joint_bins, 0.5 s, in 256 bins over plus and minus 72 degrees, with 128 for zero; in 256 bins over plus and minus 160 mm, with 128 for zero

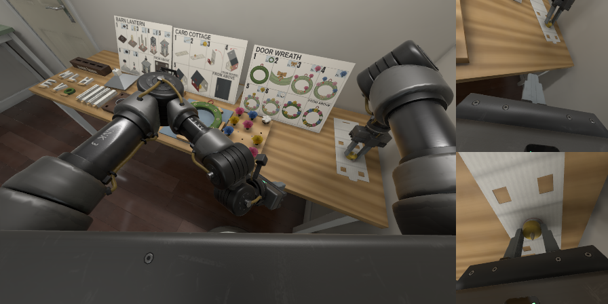R joints 95 10 116 73 71 24 26, 482 -532 805, -22 7 -97, -31 -95 0, 36. L joints 85 -10 -105 130 -53 -63 -11, 303 -166 885, 33 -74 -59, -73 -60 34, 0. Torso joints 668. Base. Camera 121 0 1351, 55 1 -83, 1 -100 0

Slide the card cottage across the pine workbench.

128 128 128 128 128 127 128 134 128 128 128 128 128 128 128 0 128 128 128 128
